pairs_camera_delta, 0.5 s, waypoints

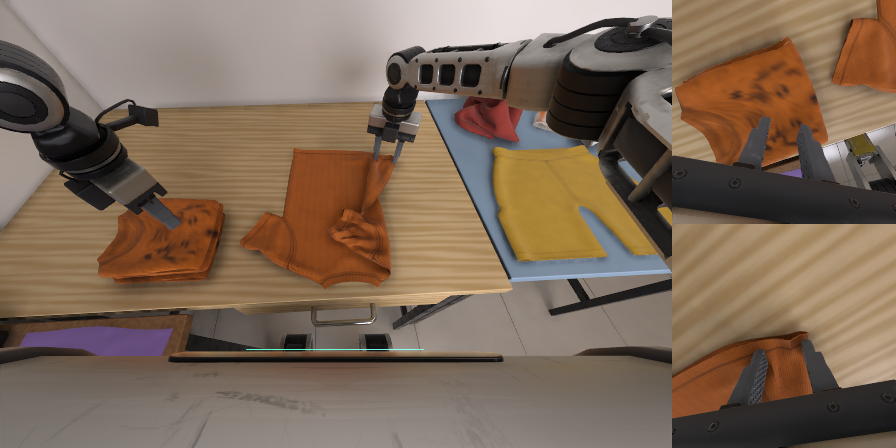R 133 -181 599, 0 53 85, 94 29 -18, 40. L -294 -14 381, 0 53 85, 84 46 -28, 32. Base. Head 0 58. Camera 1233, 0 -53 -85

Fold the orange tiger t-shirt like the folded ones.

R: position x=+1 y=+4 z=+7 | L: position x=+0 y=+0 z=+0 rotation rx=+0.0 ry=-0.1 rz=-0.2 | base forward=-1 left=+0 turn_left=+0.0 | head pan=+0.0 tilt=+0.1
